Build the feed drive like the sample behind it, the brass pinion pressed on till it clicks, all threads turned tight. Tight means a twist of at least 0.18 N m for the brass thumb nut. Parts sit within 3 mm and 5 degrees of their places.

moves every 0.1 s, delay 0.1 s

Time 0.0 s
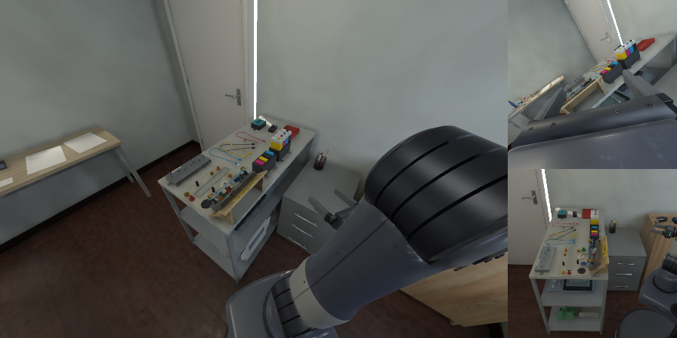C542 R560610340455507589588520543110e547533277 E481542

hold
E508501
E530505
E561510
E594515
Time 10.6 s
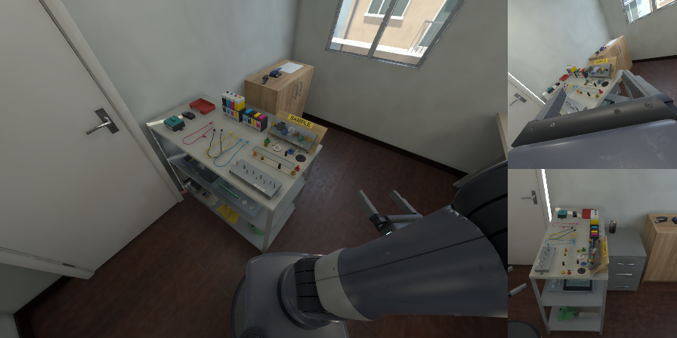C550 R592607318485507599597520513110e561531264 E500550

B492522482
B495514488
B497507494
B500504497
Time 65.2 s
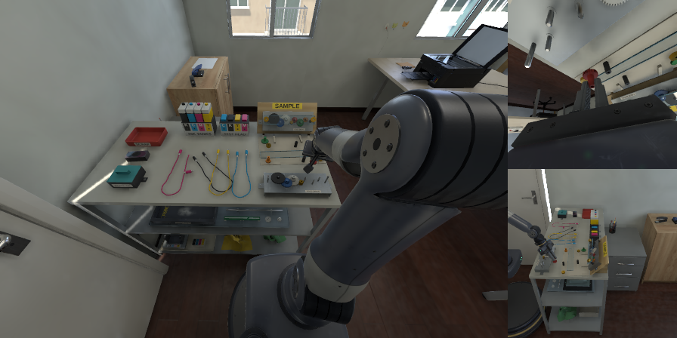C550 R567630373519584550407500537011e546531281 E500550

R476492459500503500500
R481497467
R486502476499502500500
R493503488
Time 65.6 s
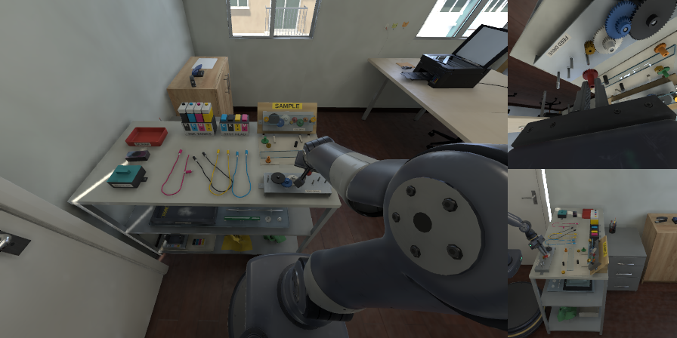C550 R558628357521584550408499540011e543529262 E500550

hold
hold
hold
hold
hold
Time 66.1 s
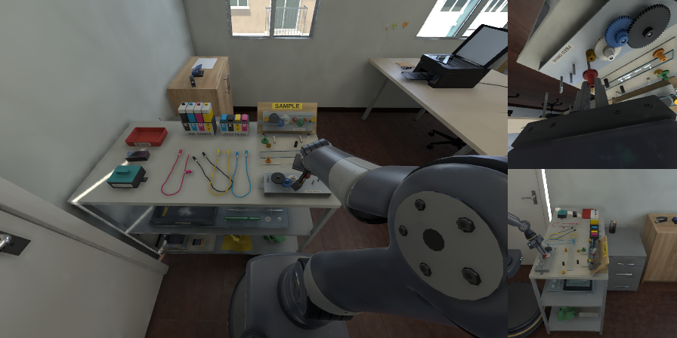C550 R557629355522585548409500541011e543529260 E500550

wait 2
R501501500
hold
R500500500
hold
R500501500
R501503500
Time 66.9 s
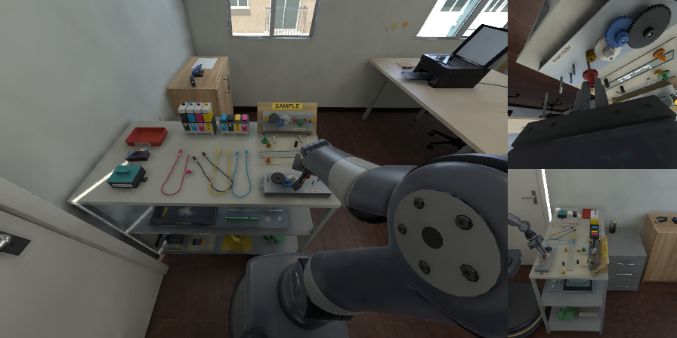C550 R557629355522585549409500541011e543529261 E500550

R500504500
R500504500
R500503500
R501504500
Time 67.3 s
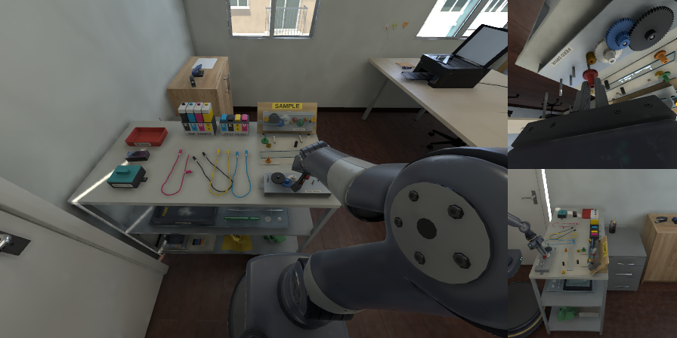C550 R557631355522585548409500541011e543529262 E500550

R501504500
R501505500
R500505500
R500505500
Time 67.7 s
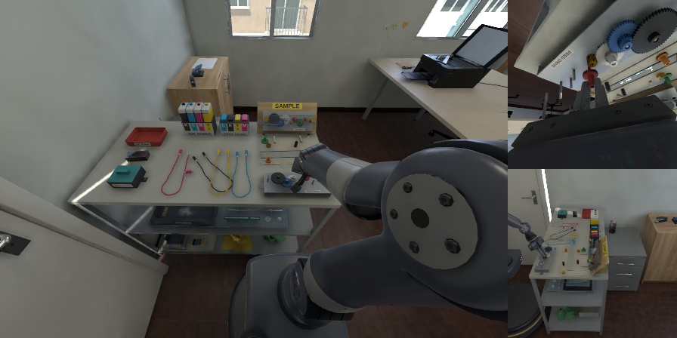C550 R557633355522585548409500541011e543529263 E500550

R500505499
R500505499
R500505500
R500506500500500501500
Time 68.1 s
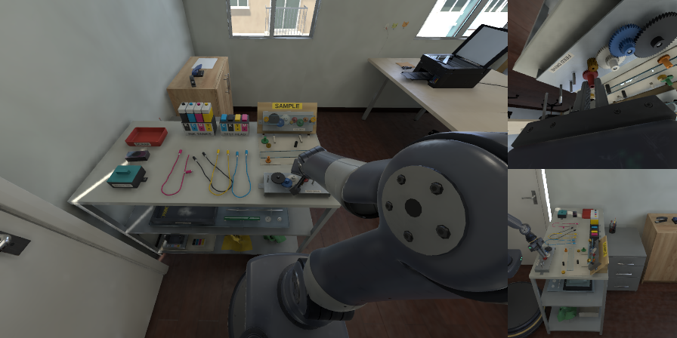C550 R557635355522585549409500541011e543529265 E500550

R501506500
R501505500
R500503500
hold
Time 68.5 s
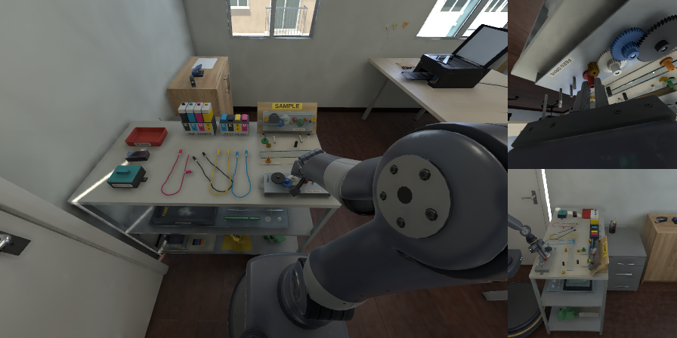C550 R557638355521585549409499541011e543529267 E500550

hold
hold
R500500500500500500510
hold
hold
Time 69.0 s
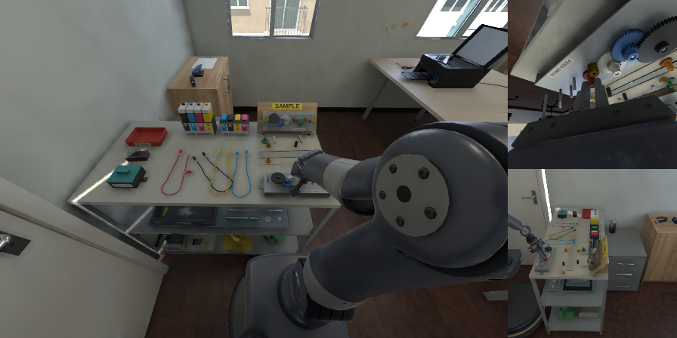C550 R557638355521585549409499541020e543529268 E500550

hold
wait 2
R501485500
R499473504500499500500
R489477520500495500500
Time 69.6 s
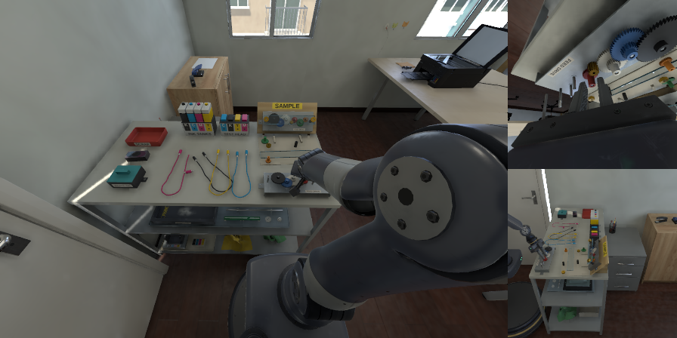C550 R557635355521585549409499541021e543529265 E500550

R479488539500491500503
R475497549501489500500
R474500550501488500500
R473501549501488500500
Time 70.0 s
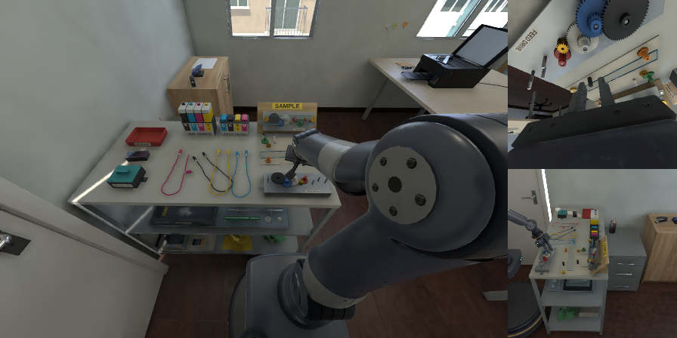C550 R548629372514585551404499528024e542530277 E500550

R473502549501489500500
R473502550501489500500
R474502550501488500504
R474502549502488500500
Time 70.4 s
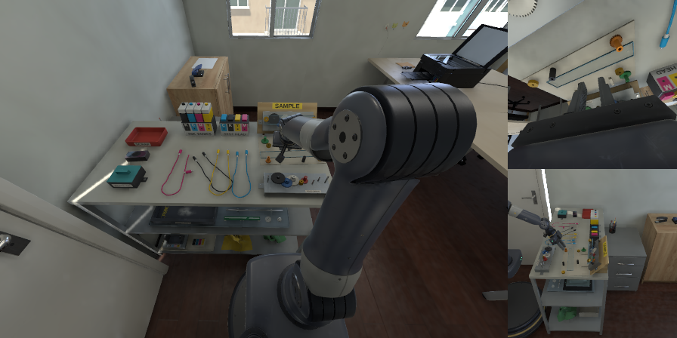C550 R538629391507584553401500514024e540534291 E500550

R474501548502488500500
R473501549501488500500
R474502547501489501500
R482507534501492501500
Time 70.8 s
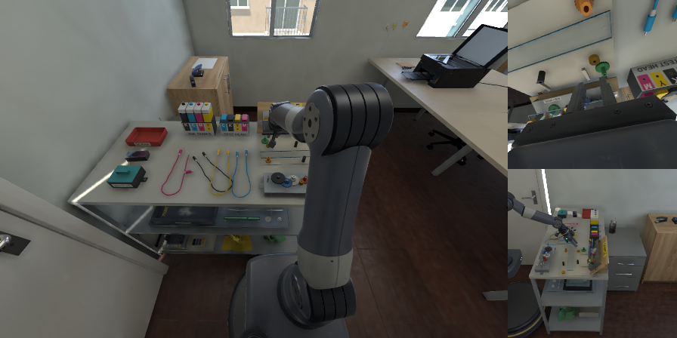C550 R524630416496584554400500493028e535544312 E500550

R489510522501495500503
R495507510501497500500
hold
hold
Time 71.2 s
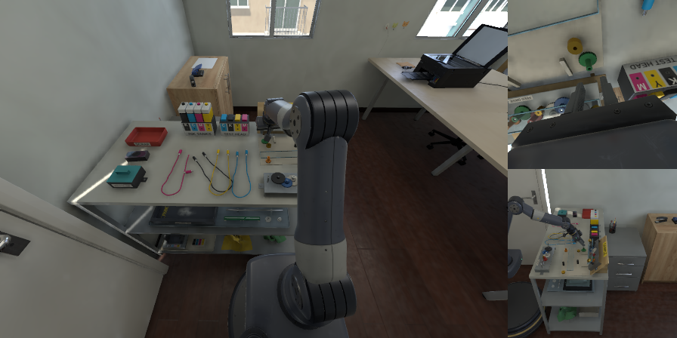C550 R520633424492583555401500486031e534548318 E500550

hold
hold
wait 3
R501498498
hold
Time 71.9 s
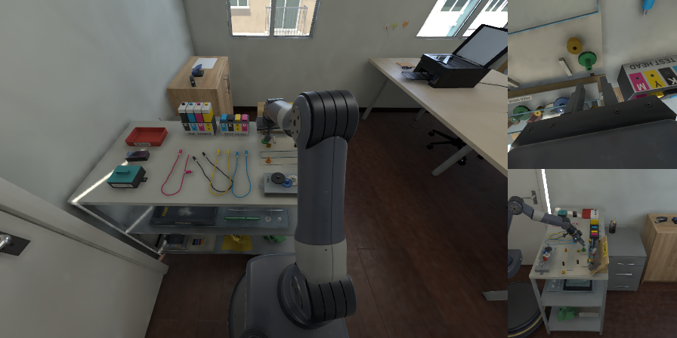C550 R520633424492583555401500486031e534548318 E500550

hold
hold
R501507499
R501515500
R500519500
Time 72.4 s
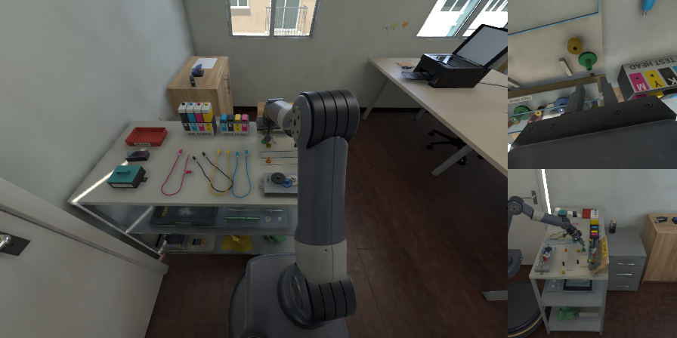C550 R520635424492583555401500486031e534549319 E500550

R500518499
R501515499
R501509499
R501503499
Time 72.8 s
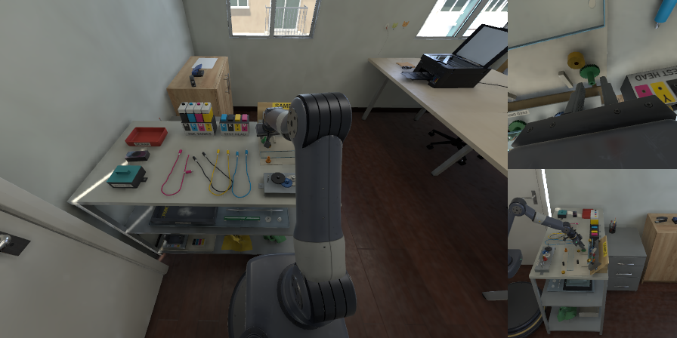C550 R520642424492583555401500486031e534551321 E500550

hold
hold
R500499499500500500469
hold
hold
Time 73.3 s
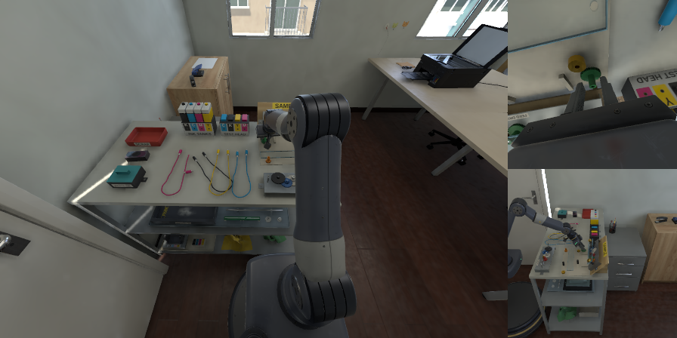C550 R520643424492583555401500486031e534551322 E500550

hold
hold
hold
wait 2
R504490493500501500500
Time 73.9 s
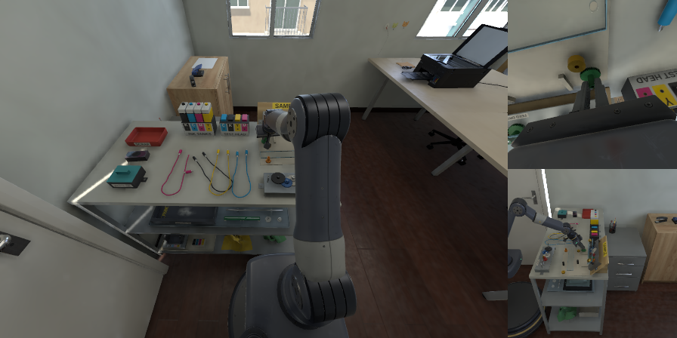C550 R520643424492583555401500486012e534551322 E500550

R509480486500502500500
R516479474500504500500
R523483463500506500500
R527487457500507500500
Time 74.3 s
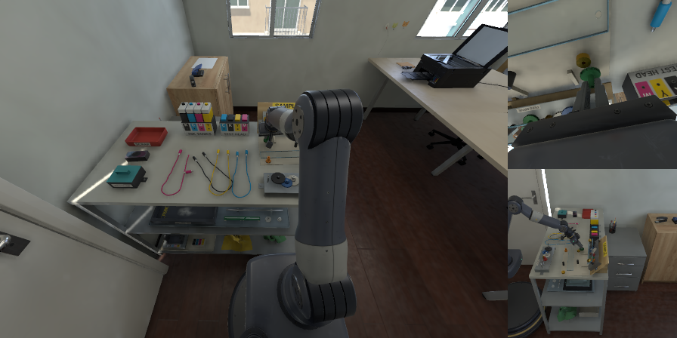C550 R523637418494583555401500490012e536546315 E500550

R527490456500506500500
R528492456500506500500
R527492456500507500500
R527492456500507500500
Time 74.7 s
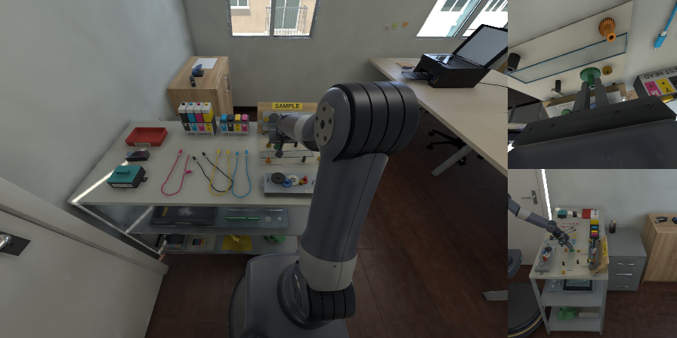C550 R535633400499583556400499499012e540537299 E500550

R527493456499507500500
R528493456499507500500
R527492457500506500500
R527492457500506499500
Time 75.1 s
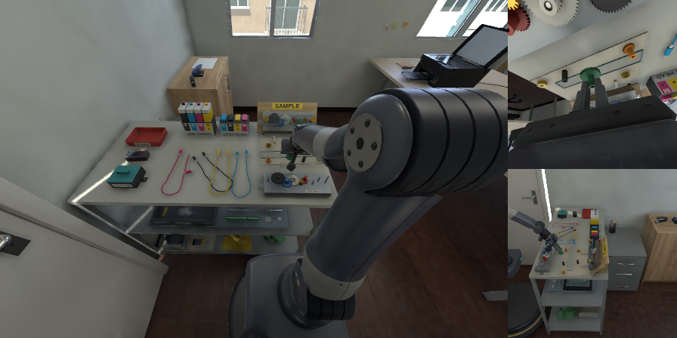C550 R547630380505583556400499510012e543531281 E500550

R526493458500507499500
R526494458500507500500
R525496460499506500500
R520501469499505500500
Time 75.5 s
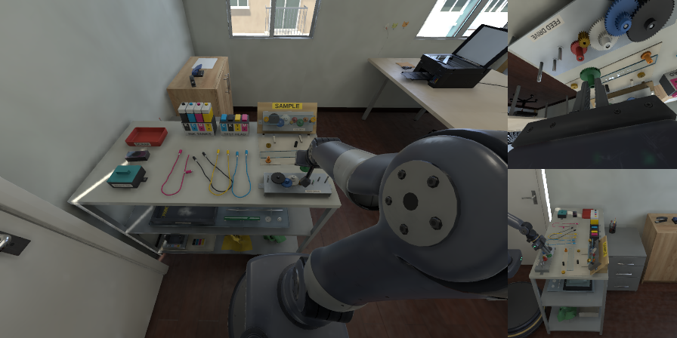C550 R559627359511583555402499520012e542529259 E500550

R514505479
R507504490
R502501498500501500500
hold
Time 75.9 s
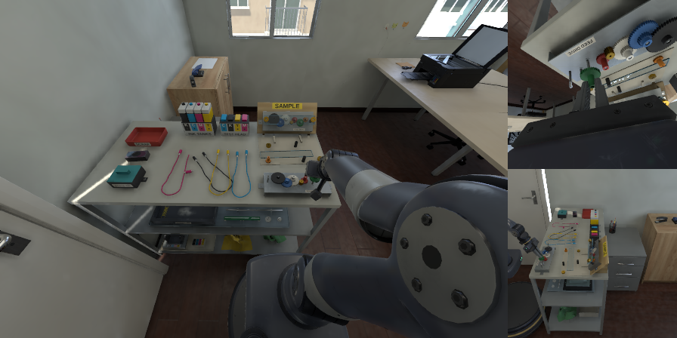C550 R564629351513583554403499524012e541530255 E500550

hold
hold
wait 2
R500501501
hold
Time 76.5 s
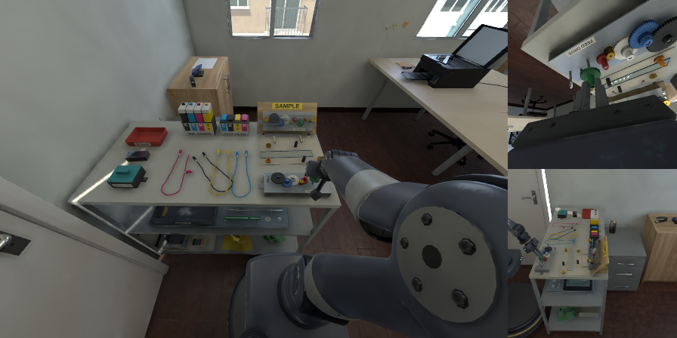C550 R564629351513583554403499524012e541530255 E500550

hold
hold
R500501500
R500503499500500499500
R501504499
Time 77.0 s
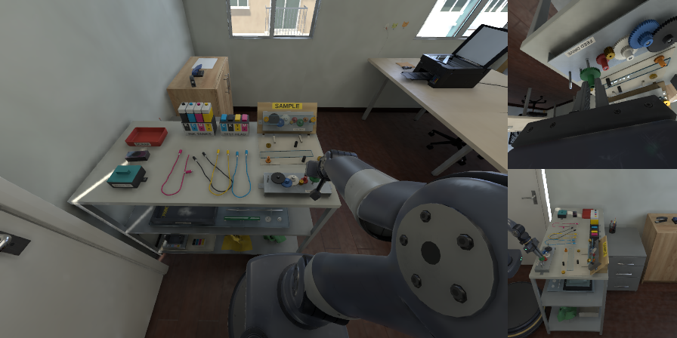C550 R564629352513583554403499524012e541530256 E500550

R501504500
R500504500
R500504500
R500504500
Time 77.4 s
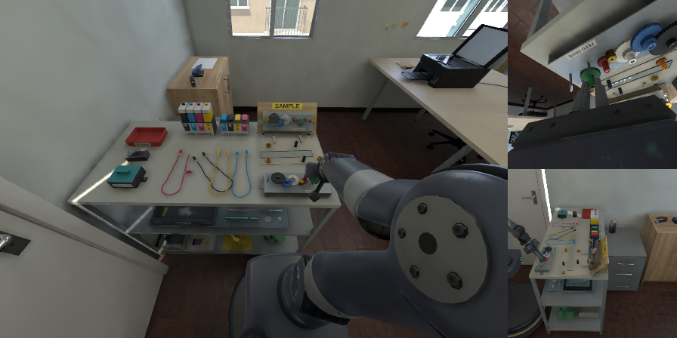C550 R564631351514583554403500525012e542530257 E500550

R500505500
R500505500
R501505500
R501505500
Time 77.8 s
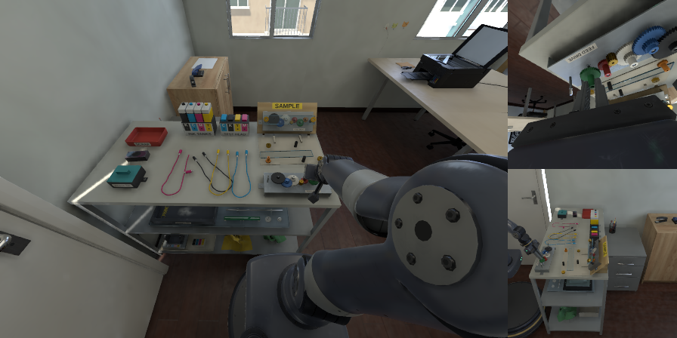C550 R564633352514583554403500524012e542529259 E500550

R500505500
R500505500
R500505500
R501505500
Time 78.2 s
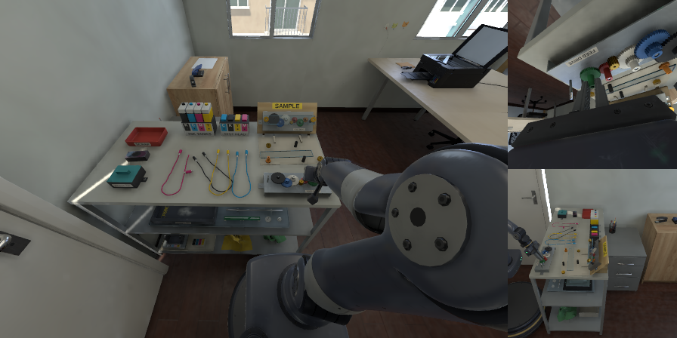C550 R564636352514583554403500524012e542529261 E500550

R501505500
R500504500
hold
hold
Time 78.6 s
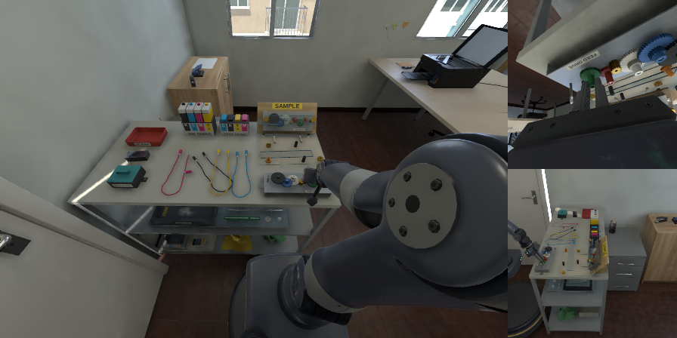C550 R564638352514583554403500524012e543529263 E500550

hold
R500500500500500500510
hold
hold
hold
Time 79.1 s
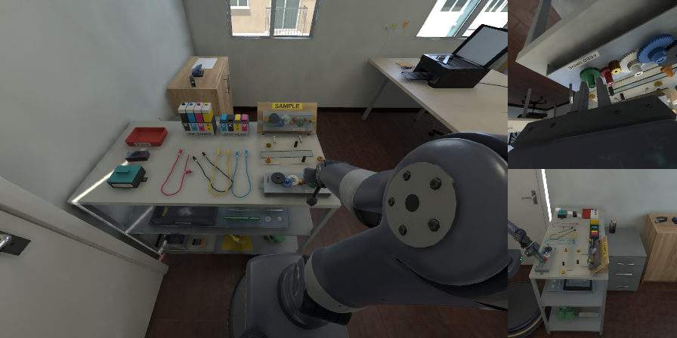C550 R564638352514583554403500524022e543529264 E500550

hold
hold
R501488499
R499477501500499500500
R487478512500496500500
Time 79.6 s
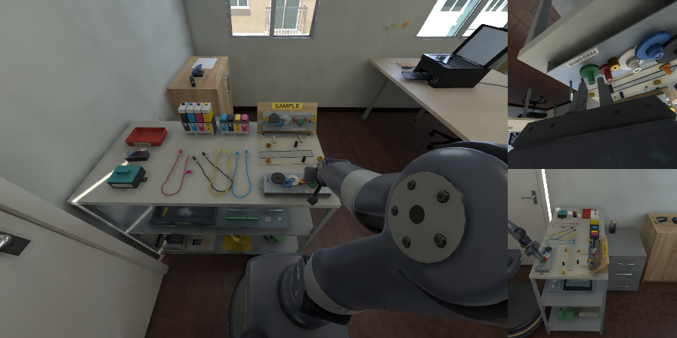C550 R564634351514583554403500524022e542529261 E500550

R474485523499493500503
R467494530498491500500
R463499533498490501500
R463502533498490501500
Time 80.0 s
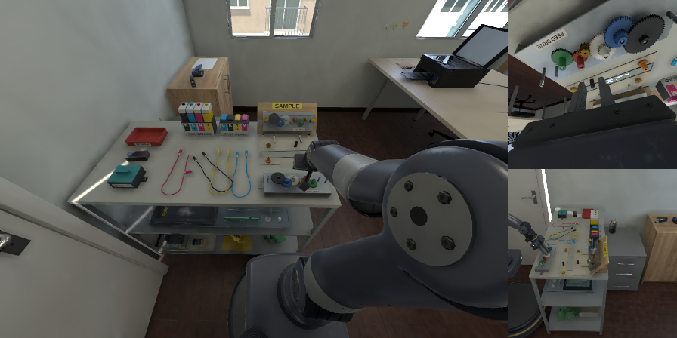C550 R552629362508584554401501514025e543529263 E500550

R462503533499490501503
R463503532499489500500
R463502533499489500500
R463502533499490501500
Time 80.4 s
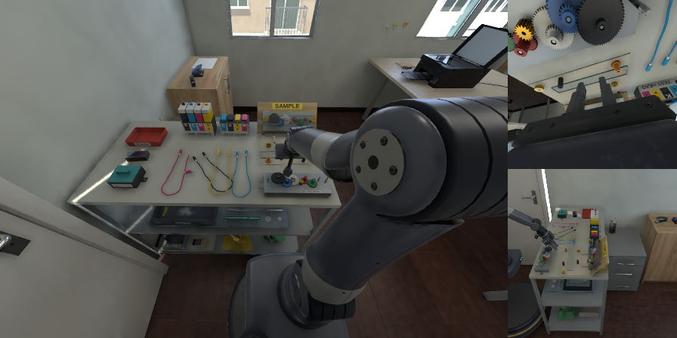C550 R536630376500585552400501498028e542530277 E500550

R465504530499490501500
R474508522499492501500
R485510513499496501503
R494507505
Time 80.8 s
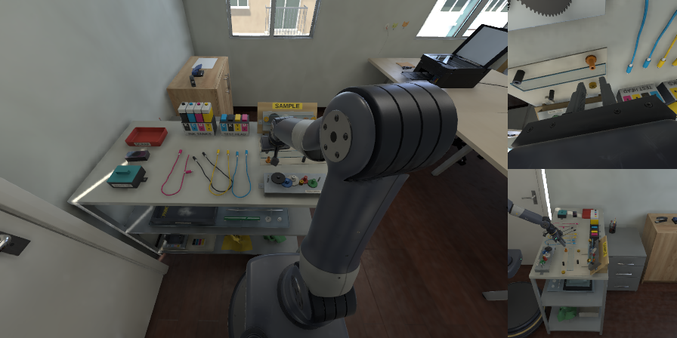C550 R523632388493586550401500486028e538534290 E500550

R499502501501499500500
hold
hold
hold
hold
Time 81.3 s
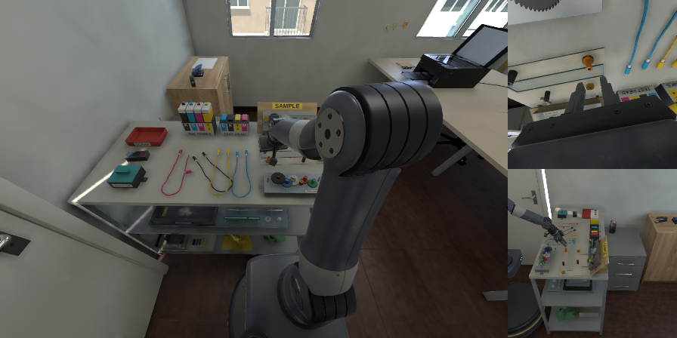C550 R522634389492586550401500484031e537535293 E500550

hold
hold
R501499499
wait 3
R501507499
R500515499
R500520499
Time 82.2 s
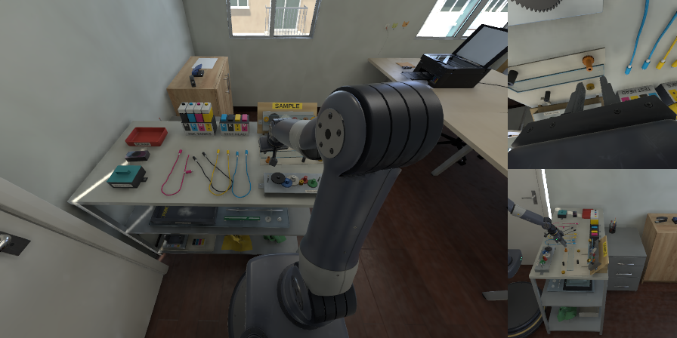C550 R522636389492586550401500484031e537535295 E500550

R500519500
R501514500
R501510499
R501505499
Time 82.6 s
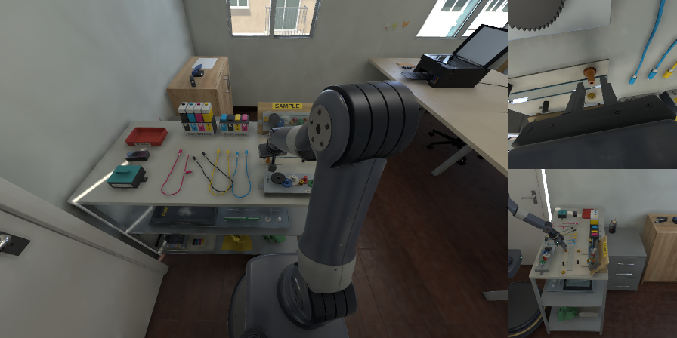C550 R522643389492586550401500484031e537537298 E500550

hold
hold
R500499499500500500469
hold
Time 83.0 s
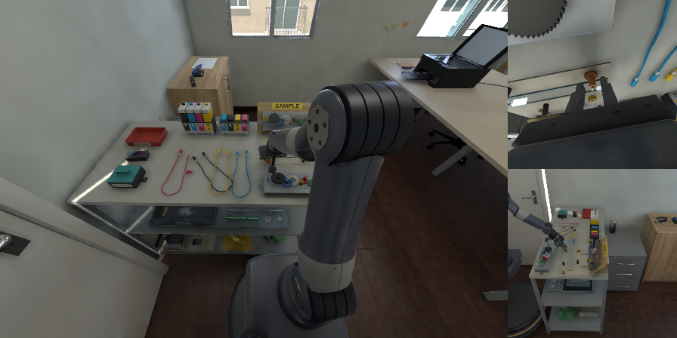C550 R522644389492586550401500484031e536537299 E500550

hold
hold
hold
hold
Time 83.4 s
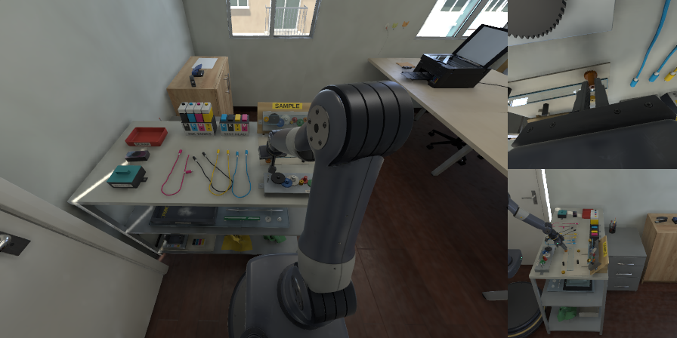C550 R522644389492586550401500484011e536537299 E500550

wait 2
R508493495500502500500
R516486490500505500500
R526483483500508500500
R534484476500511500500
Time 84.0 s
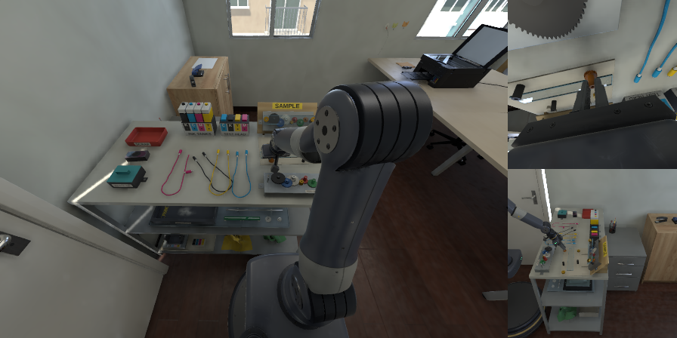C550 R527640386494586551401500489011e538536296 E500550

R539484473500513500500
R540486473500513500500
R540488473500513500500
R540488473500513500500
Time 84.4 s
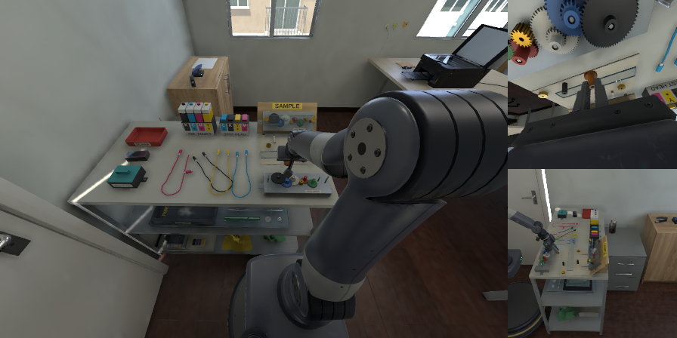C550 R543634374503586551400499508011e542531282 E500550

R540488473499513499500
R539489474499512499500
R538491475500512500500
R535493476500512500500
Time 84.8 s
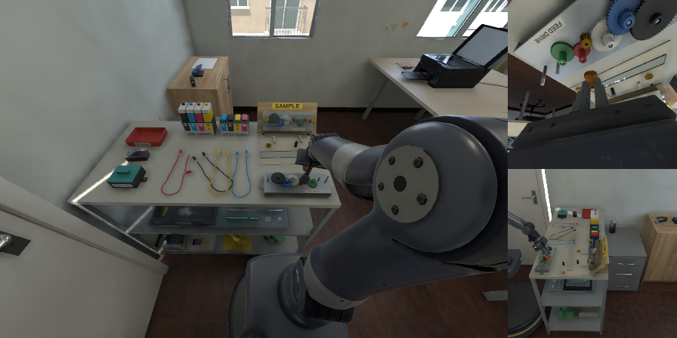C550 R560629363513586549404499526011e543530269 E500550

R529497481500509499500
R520502487500506499500
R510503494
hold
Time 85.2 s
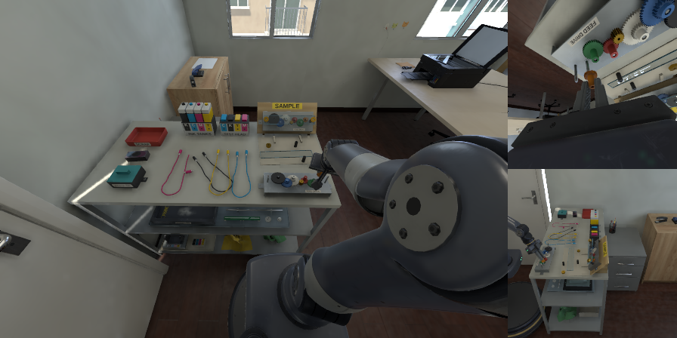C550 R571629355519586548408500538011e543529263 E500550

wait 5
R500500500
hold
hold
R500501500
R500503500
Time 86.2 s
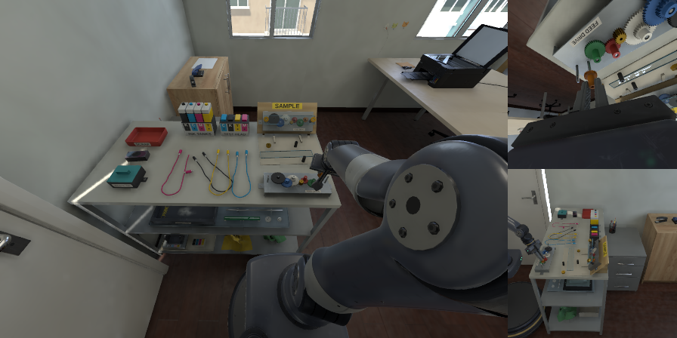C550 R571629355519586547407500538011e543529263 E500550

R500505500
R500504500
R500503500
R500504500
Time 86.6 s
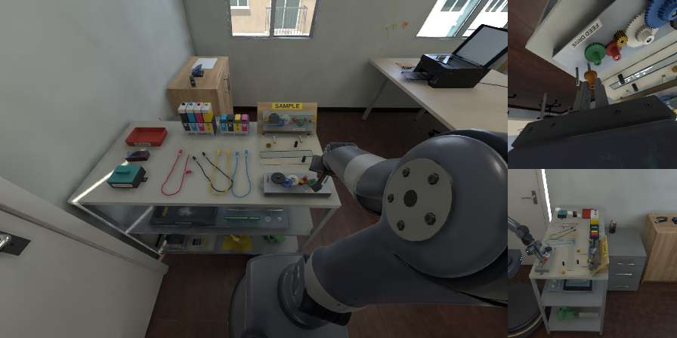C550 R571631355519586547408500538011e543529264 E500550

R500505500
R500505500
R500505500
R500505500
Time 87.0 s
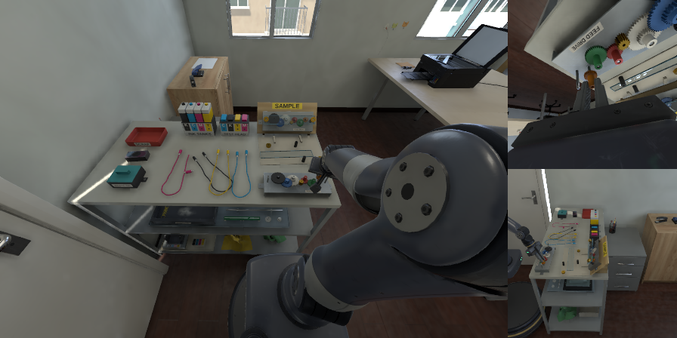C550 R571633355519586547407500538011e543529266 E500550

R500505500
R500505500
R500505500
R500505500
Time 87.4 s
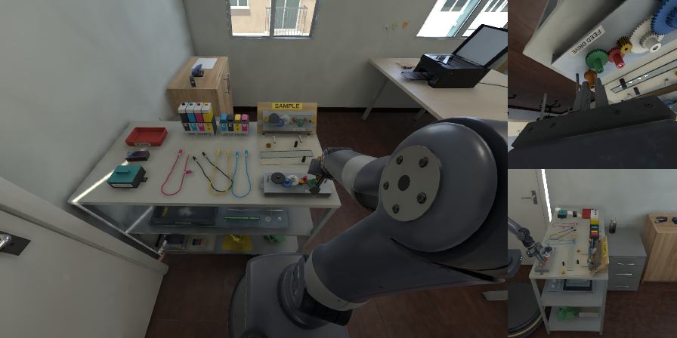C550 R571635355519586547408500538011e544529267 E500550

R500506500
R500506500
R500504500
hold
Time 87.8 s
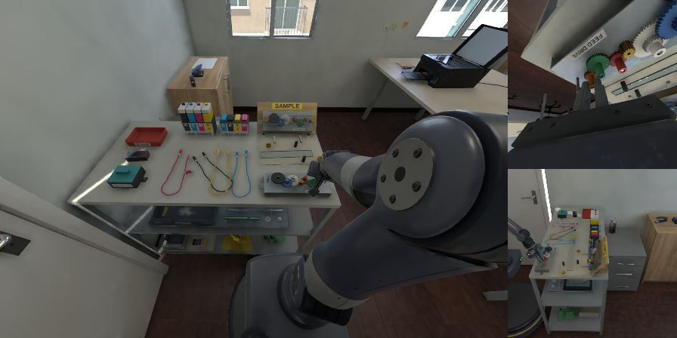C550 R571638355519586548407500538011e544530270 E500550

hold
R500501500499501500510
hold
hold
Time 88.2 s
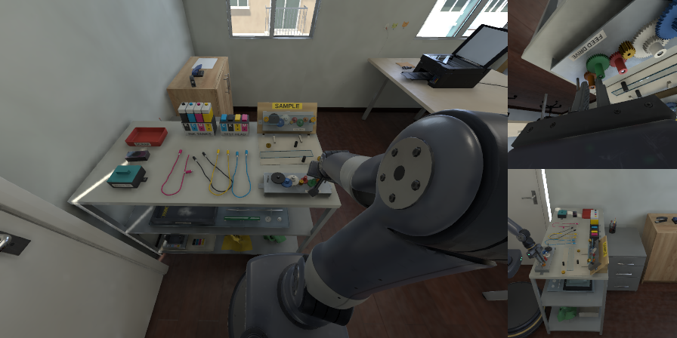C550 R571638355520586547408500539021e545530270 E500550

hold
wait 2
R501486500
R500474504500499500500
R496477519501497500500
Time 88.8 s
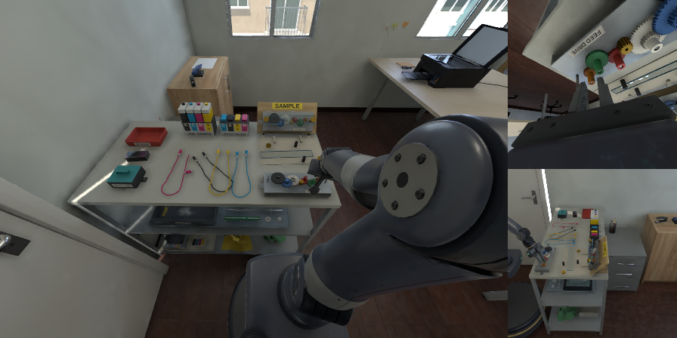C550 R571634356520586547408500539021e544529268 E500550

R492487538501495500504
R490496549501493500500
R489500551501493500500
R490502551501493500500
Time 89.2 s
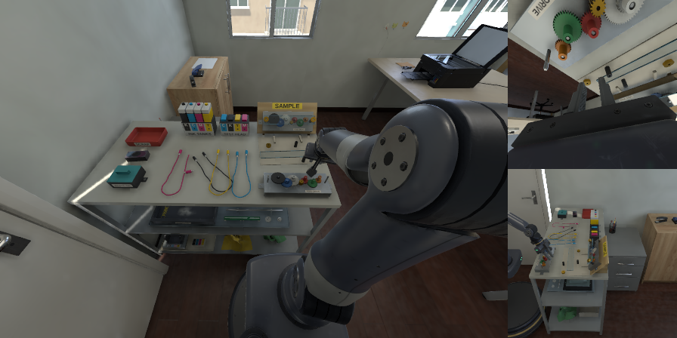C550 R567629375515586549405500530025e546531279 E500550

R489502552501493500504
R489502551502493500500
R489502551502493500500
R490502551502493500500
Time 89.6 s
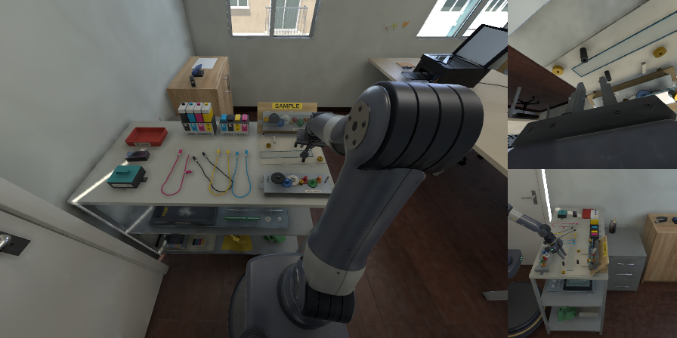C550 R562630398510585552402500520029e547536297 E500550

R490502549502493500503
R493506535501495500500
R496510521501497500500
R498507509501498500500
